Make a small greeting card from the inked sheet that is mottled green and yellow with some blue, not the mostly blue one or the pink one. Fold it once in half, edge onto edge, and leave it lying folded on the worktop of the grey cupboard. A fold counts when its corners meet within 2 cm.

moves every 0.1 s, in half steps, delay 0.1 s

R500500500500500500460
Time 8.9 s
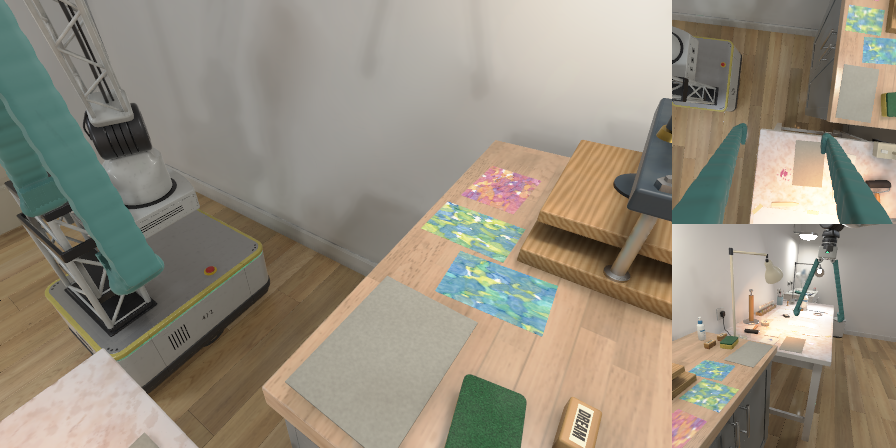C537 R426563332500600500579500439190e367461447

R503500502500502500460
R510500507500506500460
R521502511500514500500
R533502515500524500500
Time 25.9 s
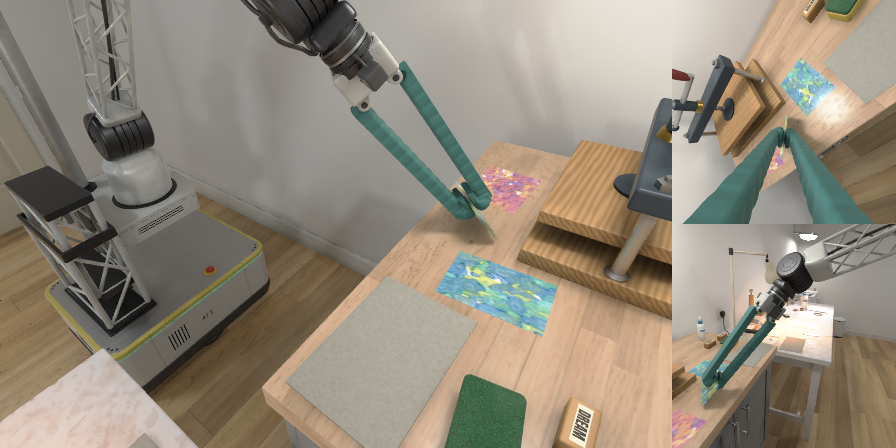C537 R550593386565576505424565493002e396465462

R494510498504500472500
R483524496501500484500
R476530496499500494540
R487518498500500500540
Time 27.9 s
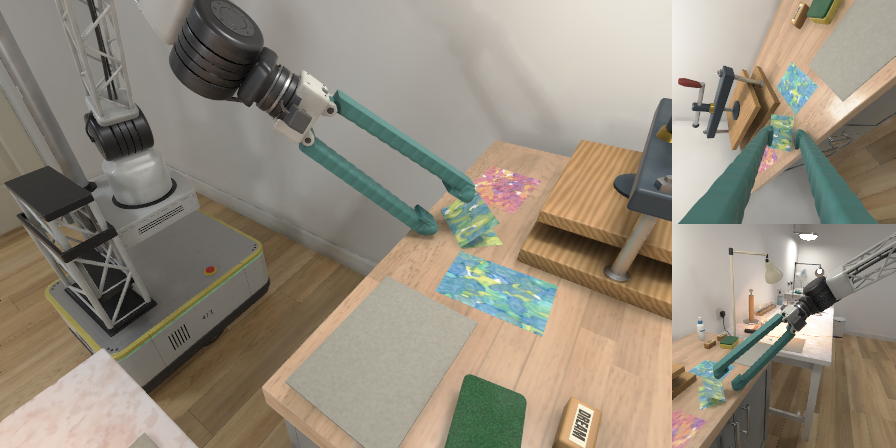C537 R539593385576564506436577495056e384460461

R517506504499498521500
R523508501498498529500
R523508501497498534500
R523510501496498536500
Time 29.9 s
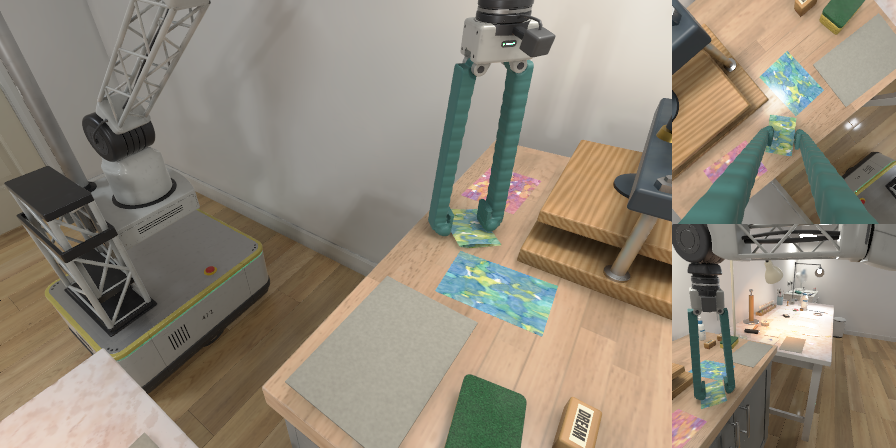C537 R548602385502600500401502490056e438498455

hold
hold
hold
R502518501
hold
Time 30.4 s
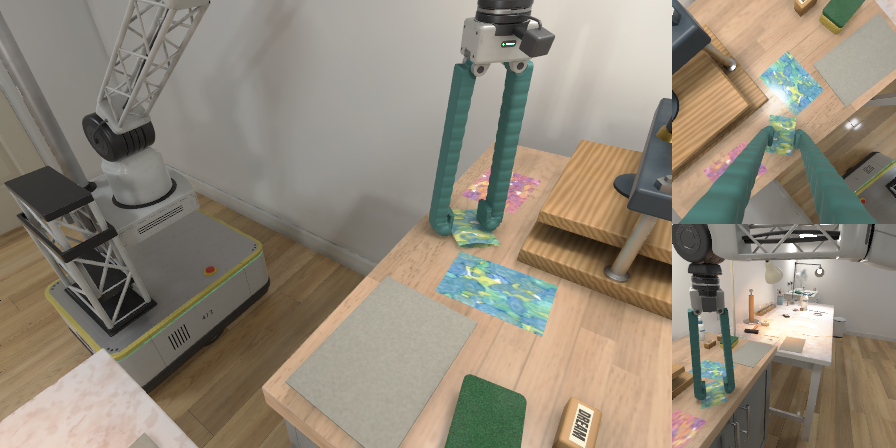C537 R548602385502600500401502490054e438498455

hold
hold
hold
hold
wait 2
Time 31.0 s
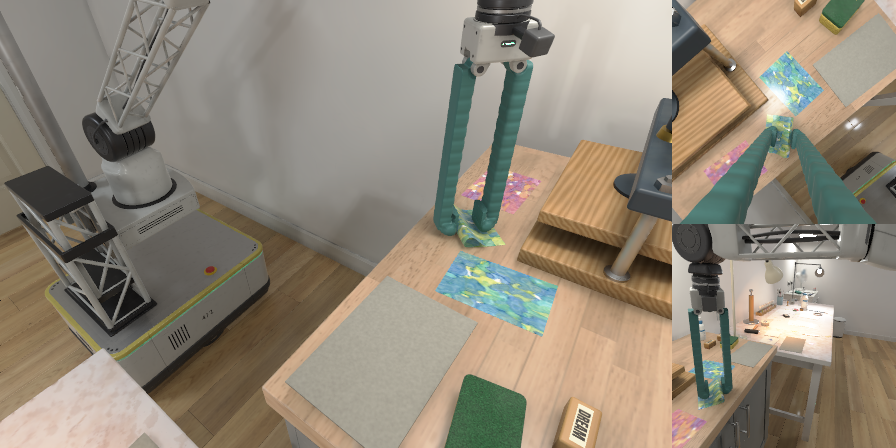C537 R548602385502600500401502490037e438498455

R501512503499500504515
R501504503
R501498503
R501486503
R501458503
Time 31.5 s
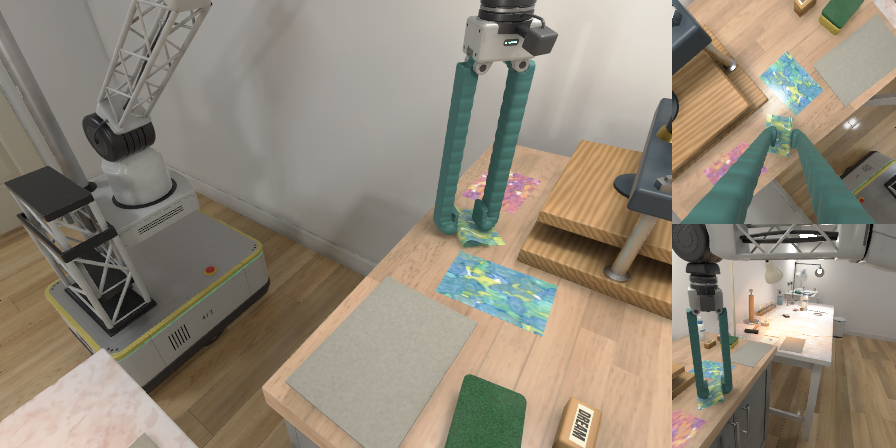C537 R548602385500600500400500490042e439499455

R501434503502498501540
R499428504500498500540
R498432511500500500540
R496424531500500500540
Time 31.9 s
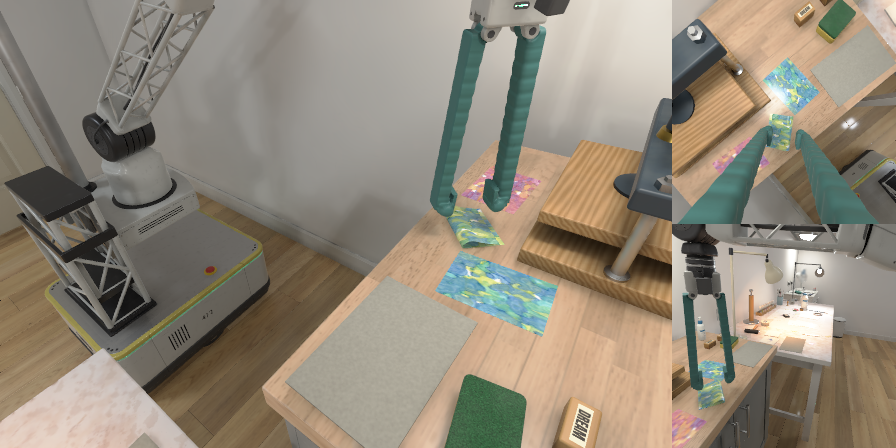C537 R549592386500600500401500489061e440500454

R497424546502500501536
R494430549
R495446540
R495468526
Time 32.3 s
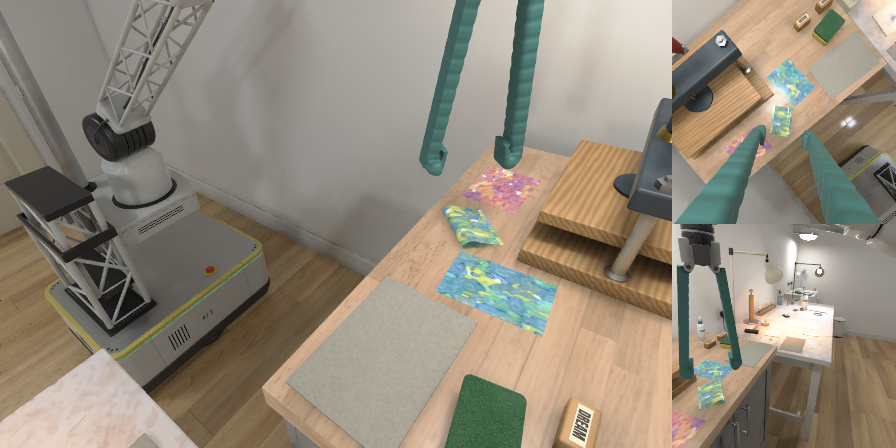C537 R548576393500600500401500489096e440497459

hold
hold
hold
hold
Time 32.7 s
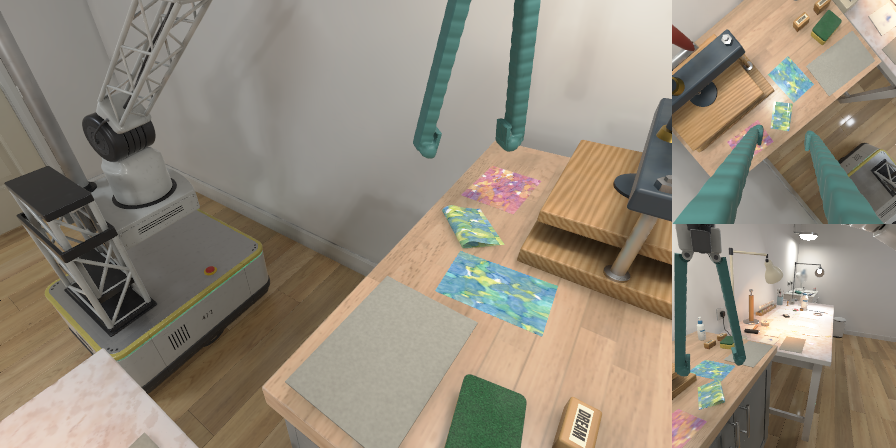C537 R547571397500600500401500489110e439496460

hold
hold
hold
hold
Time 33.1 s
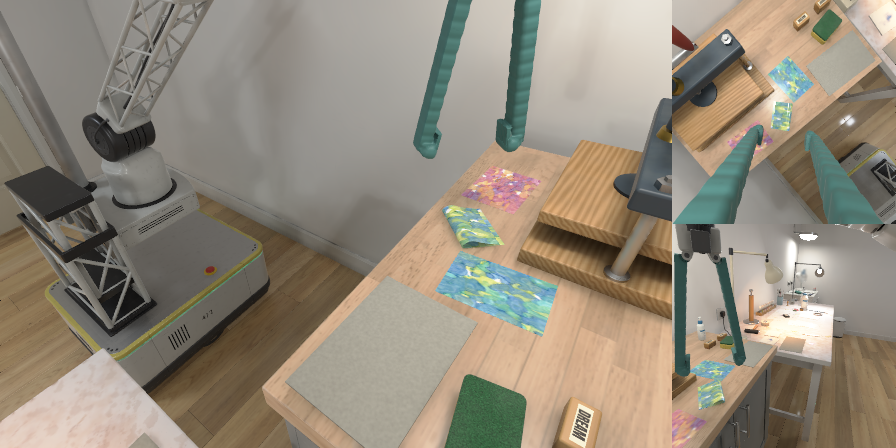C537 R547571397500600500401500489110e440496460

hold
hold
hold
hold
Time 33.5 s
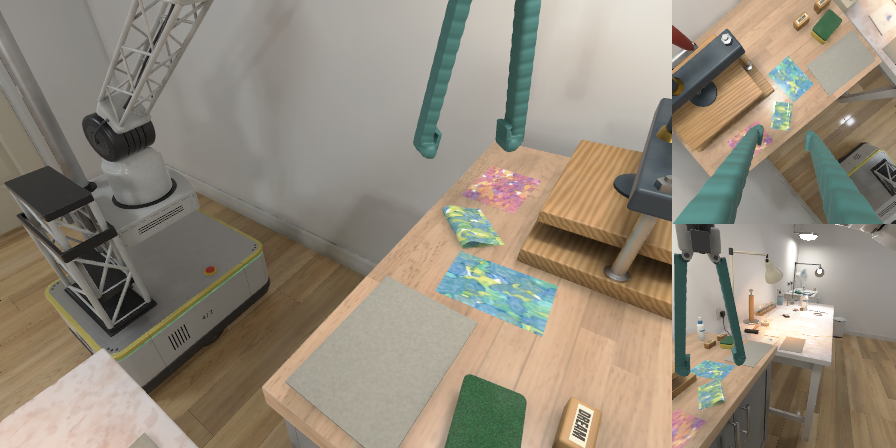C537 R547571397500600500401500489110e440496460

done
